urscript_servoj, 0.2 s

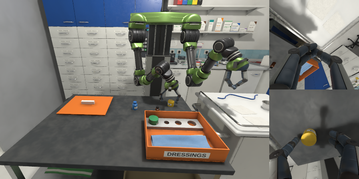R joints -26 9 118 29 -97 143, 451 16 920, 0 -1 -100, -26 -97 1, 81, tips 0 -50 146, 12 49 147, -12 48 147. L joints 5 26 124 -23 -101 -157, 587 312 1083, 22 4 -98, 75 64 19, 0, tips 0 0 140, 12 0 144, -12 4 142. Torso joints 592. Base. Camera 1203 -208 1318, -92 -2 -39, -3 100 1
servoj([-0.4502, 0.1503, 2.0677, 0.5083, -1.7010, 2.4877]) # right
rq_move(90) # right
set_thumb([0.000, -0.050, 0.146]) # right
set_index([0.012, 0.049, 0.147]) # right
set_middle([-0.012, 0.048, 0.147]) # right
servoj([0.0919, 0.4507, 2.1574, -0.3932, -1.7601, -2.7438]) # left
rq_move(255) # left
set_thumb([0.000, 0.000, 0.140]) # left
set_index([0.012, 0.000, 0.144]) # left
set_middle([-0.012, 0.004, 0.142]) # left
set_torso([0.592])
set_base([0.000, 0.000, 0.0000])

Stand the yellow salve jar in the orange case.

servoj([-0.4508, 0.1438, 2.0659, 0.5075, -1.6915, 2.4830]) # right
set_index([0.012, 0.048, 0.147]) # right
set_middle([-0.012, 0.049, 0.147]) # right
set_thumb([0.000, 0.007, 0.143]) # left
set_index([0.012, -0.008, 0.147]) # left
set_middle([-0.012, -0.006, 0.147]) # left
set_base([0.000, 0.000, 0.0004])
